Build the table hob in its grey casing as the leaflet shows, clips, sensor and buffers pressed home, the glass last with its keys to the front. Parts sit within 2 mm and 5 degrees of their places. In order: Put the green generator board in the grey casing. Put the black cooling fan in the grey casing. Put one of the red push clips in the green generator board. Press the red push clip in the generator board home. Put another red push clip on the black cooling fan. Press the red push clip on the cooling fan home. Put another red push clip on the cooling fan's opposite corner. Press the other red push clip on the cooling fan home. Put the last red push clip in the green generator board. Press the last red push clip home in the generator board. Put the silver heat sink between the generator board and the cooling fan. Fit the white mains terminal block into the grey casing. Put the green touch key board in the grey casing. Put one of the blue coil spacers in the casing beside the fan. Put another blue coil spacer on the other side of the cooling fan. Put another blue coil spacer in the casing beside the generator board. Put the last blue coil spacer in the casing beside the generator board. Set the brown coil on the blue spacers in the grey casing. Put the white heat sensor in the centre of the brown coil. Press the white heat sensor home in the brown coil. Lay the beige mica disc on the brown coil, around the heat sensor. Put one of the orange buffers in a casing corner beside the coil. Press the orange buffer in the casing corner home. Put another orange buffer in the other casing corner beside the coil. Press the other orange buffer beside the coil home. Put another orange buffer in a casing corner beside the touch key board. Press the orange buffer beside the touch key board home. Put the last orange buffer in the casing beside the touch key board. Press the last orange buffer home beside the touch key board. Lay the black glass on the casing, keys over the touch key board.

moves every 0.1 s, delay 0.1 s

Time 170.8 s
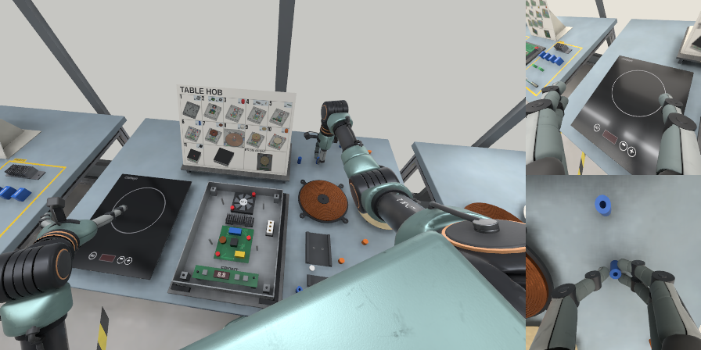C553 R562661396500600500514500599009t500487645i512513647m488513647e569603316 L391617308458559569591524534126t500575645i512426647m488426647e426629204 E478552

Rt500499500i500499500m500495500
Rt500501499i500499499m500499499
Rt500504498i500496498m500498499
Rt500507497i500495498m500498498
Rt500506498i500497499m500498499
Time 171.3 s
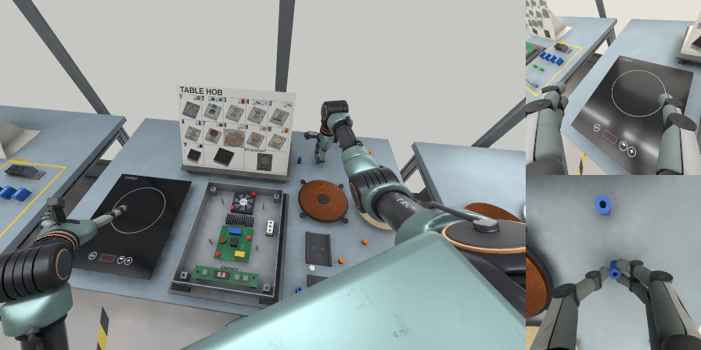C553 R562661396501600500514500599007t500487645i512512646m488511646e569603316 L391617308458559569591524534126t500575645i512426647m488426647e426629204 E478552

R500492499i500497499
R500481499i500497499m500497499
R500469499
R500462498
R500462498
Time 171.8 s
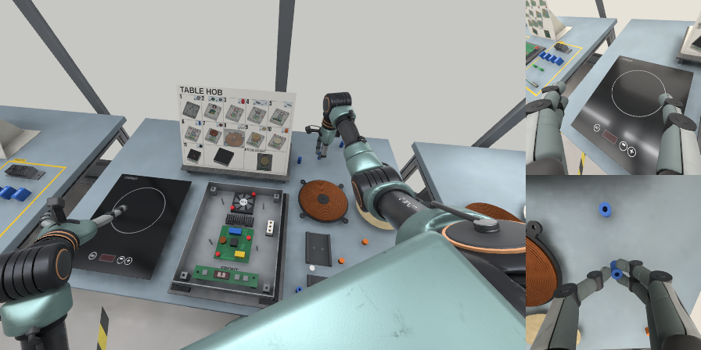C553 R562649396501600501514499599005t500489645i512511646m488511646e571601317 L391617308458559569591524534126t500575645i512426647m488426647e426629204 E478552

R500468499i500496499
R500479499
R500491499t500504499m500497499
hold
Ri500497499
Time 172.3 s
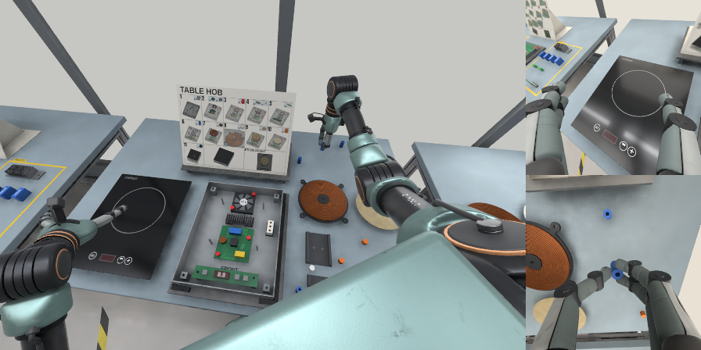C553 R562640396500600500514500599003t500490645i512510646m488510646e572599318 L391617308458559569591524534126t500575645i512426647m488426647e426629204 E478552

Ri500496499m500496499
Rt500505498 B498502500
B491509500
B482518500
B472527500
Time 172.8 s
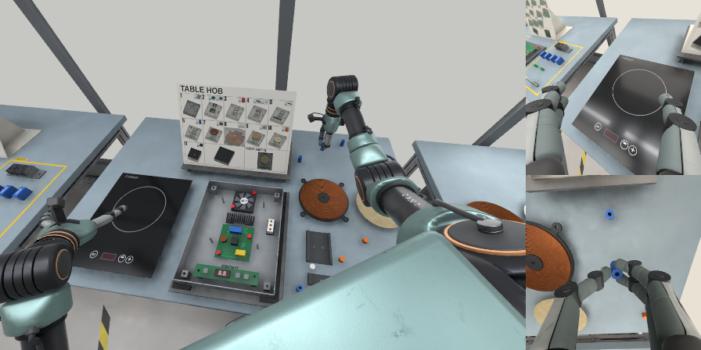C553 R562641395500600500514500599004t500489645i512510647m488511646e571599316 L391617307458559569591525534126t500575645i512426647m488426647e425629201 E478552

B465534500
B459539500
B455543500
R500499500 B454544501
B455543501
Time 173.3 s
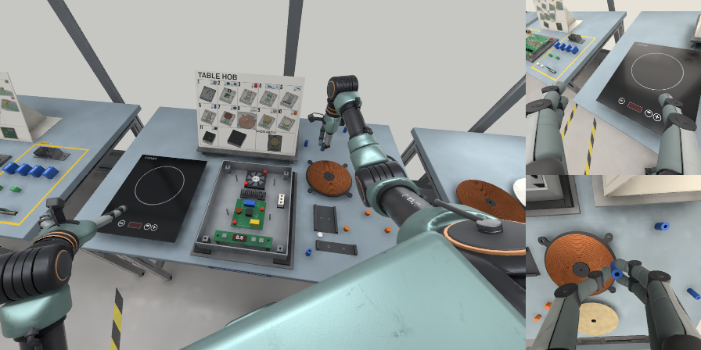C553 R562640396500600500514500599004t500489645i512510647m488511646e572599319 L391617308458559569591524534126t500575645i512426647m488426647e426629204 E478552

B459540500
B465534500
R501501501 B472527500
B480518500
B490509500
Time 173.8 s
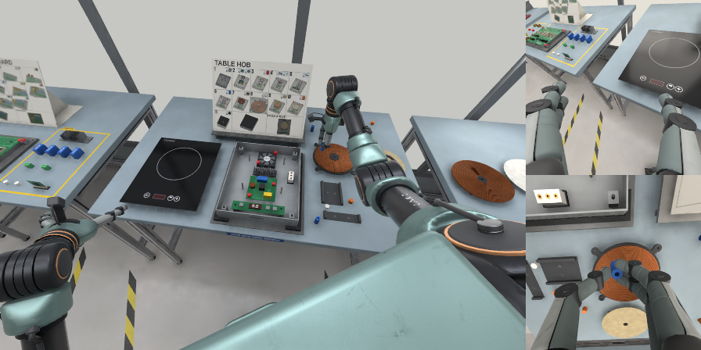C552 R563640397501600501514499599004t500489645i512510647m488511646e572599321 L391617309458559570591524534126t500575645i512426647m488426647e427629206 E478552

hold
hold
hold
hold
hold
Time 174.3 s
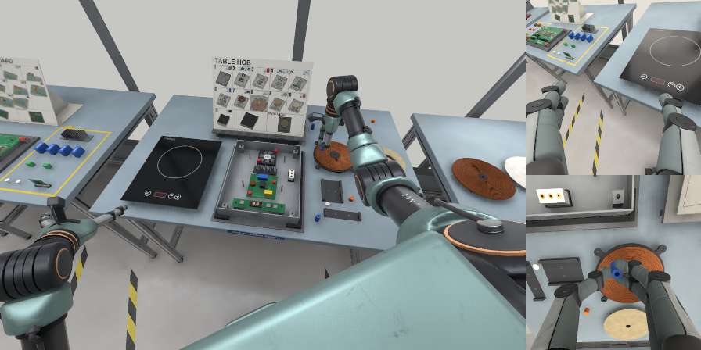C553 R562641396500600500514500599004t500489645i512510647m488511646e572599318 L391617308458559569591524534126t500575645i512426647m488426647e426629203 E478552

hold
hold
hold
hold
R498499499
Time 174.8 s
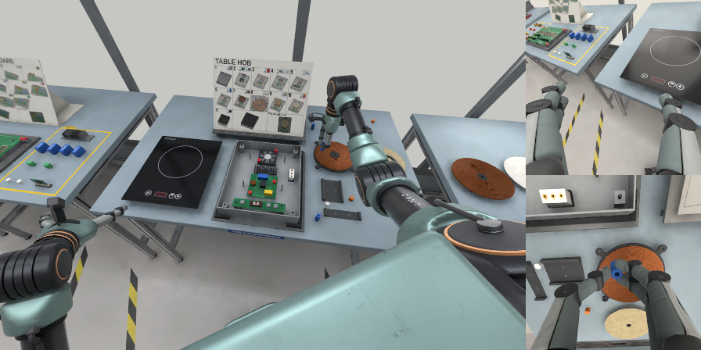C553 R562640396501600500514500599004t500489645i512510647m488511646e572599318 L391617308458559569591524534126t500575645i512426647m488426647e426629204 E478552

R489498498500498500500
R478498497500495500500
R465499497500493500500
R456499497500491500500
R451498497500490500500
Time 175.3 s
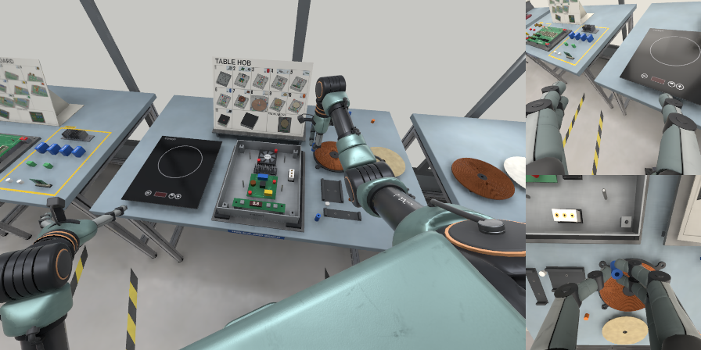C553 R549640395500600500504500600004t500489645i512510647m488511646e562601319 L391617308458559569591524534126t500575645i512426647m488426647e426629204 E478552

R449499497500490500500
R454501497500491500500
R461504497500492501500
R475510498500494501500
R490515499
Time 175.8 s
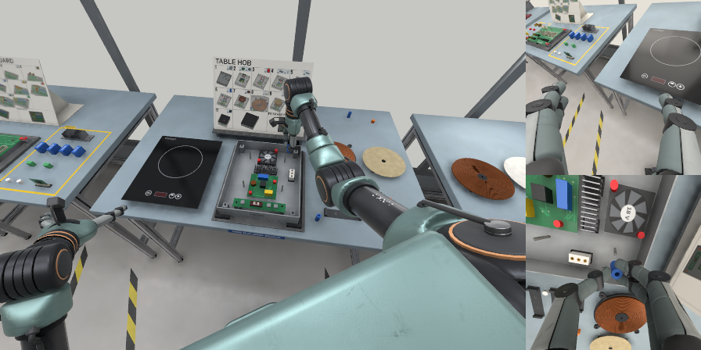C553 R527643395500600500488500599004t500489645i512510647m488511646e547600319 L391617308458559569591524534126t500575645i512426647m488426647e427629204 E478552

R498510499
R500503499501500500500
hold
R500499498
hold
